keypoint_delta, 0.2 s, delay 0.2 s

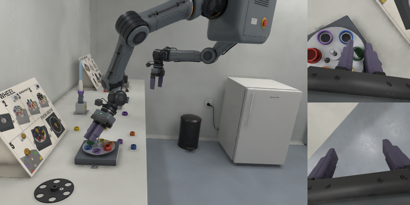R 40 349 1542, -3 100 -1, 50 2 87, 94. L -237 443 904, -45 71 -54, -77 0 64, 24. Base. Camera 513, 2 29 96, 100 -7 0

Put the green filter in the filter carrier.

R500500500 L500502500489499510512499491 B500500500
